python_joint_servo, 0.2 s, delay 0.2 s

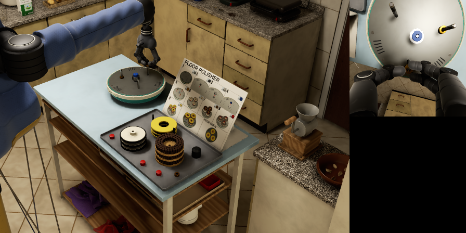R joints 91 13 -114 53 -71 14 48, 990 -126 144, 0 0 -100, 10 100 0, 7, tips 0 -17 159, 15 10 160, -15 15 161. Torso joints 896. Base. Camera -885 -1337 1393, 71 40 -58, 49 -87 1
arm.servo_j([1.580, 0.224, -1.989, 0.931, -1.237, 0.247, 0.843])
arm.gripper.move(0.007)
arm.move_thumb(0.000, -0.017, 0.159)
arm.move_index(0.015, 0.010, 0.160)
arm.move_middle(-0.015, 0.015, 0.161)
torso.move(0.896)
base.move(0.000, 0.000, 0.000)

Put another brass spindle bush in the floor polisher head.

arm.servo_j([1.571, 0.222, -1.990, 0.925, -1.233, 0.244, 0.841])
arm.gripper.move(0.000)
arm.move_thumb(0.000, -0.012, 0.156)
arm.move_index(0.015, 0.009, 0.159)
arm.move_middle(-0.015, 0.007, 0.156)
